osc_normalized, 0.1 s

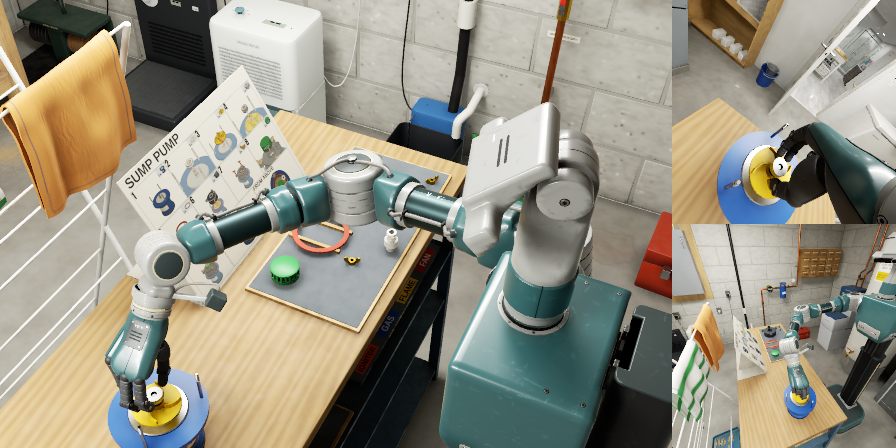R 566 124 149, 0 -1 -100, -3 100 -1, 31, tips 15 24 124, 23 70 125, 7 70 125, -10 40 66, -21 39 59. Base. Camera -16 620 1194, 33 -64 -70, -89 -45 -1

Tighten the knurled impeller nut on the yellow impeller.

[0.000, 0.000, 0.000, -0.001, 0.002, 0.275, 0.53, 0.000, 0.000, 0.000, -0.005, -0.010, 0.000, 0.000, -0.007, 0.000, 0.000, 0.000, 0.000, 0.000, 0.000, 0.000, 0.000, 0.000, 0.000]
